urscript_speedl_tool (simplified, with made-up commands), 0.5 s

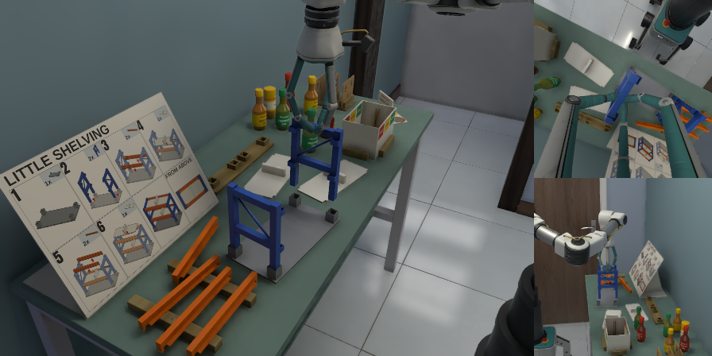R 96 425 833, 1 100 2, -57 2 -82, 7, tips 0 -16 199, 6 4 197, -5 4 197. Base. Camera 636, 0 55 84, 100 0 0

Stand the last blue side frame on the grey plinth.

speedl(in_tool([0.004, 0.004, 0.014, 0.00, 0.00, 0.02]), a=5)
rq_move(223)
set_thumb([0.000, 0.000, 0.000])
set_index([0.000, 0.000, 0.000])
set_middle([0.000, 0.000, 0.000])
set_base([0.000, 0.000, 0.000])
